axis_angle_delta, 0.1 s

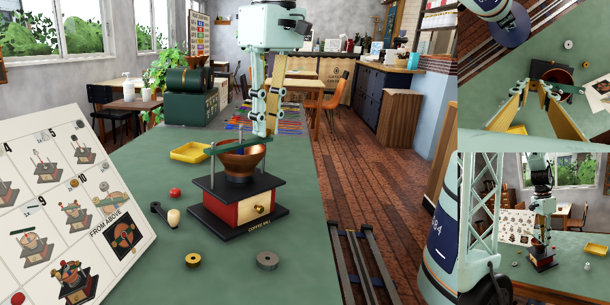R 544 -13 205, 0 0 -100, 64 76 0, 25. Camera 503 674 380, 17 -93 -34, -98 -19 2

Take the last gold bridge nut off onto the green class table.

position: 0.0 0.0 0.4; rotation: -0.14 -0.02 0.99 0.7; gripper: 0.0
